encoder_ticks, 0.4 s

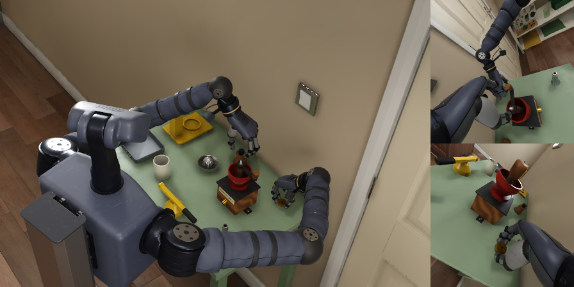R joints 74 42 -85 67 114 -61 -64, 610 -209 59, -1 0 -100, 21 98 0, 20, tips 15 29 124, 24 63 125, 6 65 125, -10 43 56, -22 42 51. L joints 74 7 -49 81 73 -92 -18, 544 -60 258, 1 8 -100, -17 98 7, 35, tips 15 -22 124, 24 -72 125, 6 -72 125, -10 -40 66, -21 -39 59. Torso joints 676. Base. Camera -521 -722 1449, 59 42 -68, 62 -78 5
2894,2521,1082,2812,3350,1357,1325,20,15,29,124,24,63,125,6,65,125,-10,43,56,-22,42,51,2887,2125,1491,2966,2880,1000,1846,35,15,-22,124,24,-72,125,6,-72,125,-10,-40,66,-21,-39,59,676,0,0,2048

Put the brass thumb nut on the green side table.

2855,2518,1060,2804,3343,1437,1336,6,15,35,123,23,60,124,6,62,124,-11,42,56,-22,42,51,2956,2008,1407,2763,2980,1038,1650,34,15,-23,124,24,-72,125,6,-72,125,-10,-40,65,-21,-39,60,676,0,0,2048
